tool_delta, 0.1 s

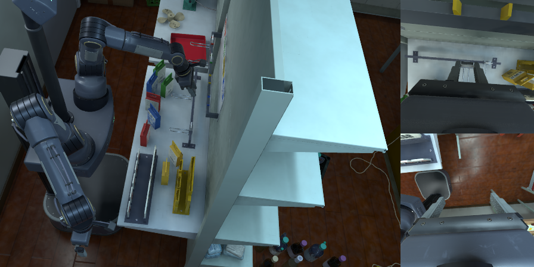R -210 1213 361, 0 100 0, -7 0 -100, 110. L 132 1226 1016, 42 91 -3, -7 0 -100, 31. Base. Camera 1436, 11 83 54, 99 -13 0

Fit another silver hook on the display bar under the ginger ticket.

R500500500500500500500 L522503443501499500495 B500500500
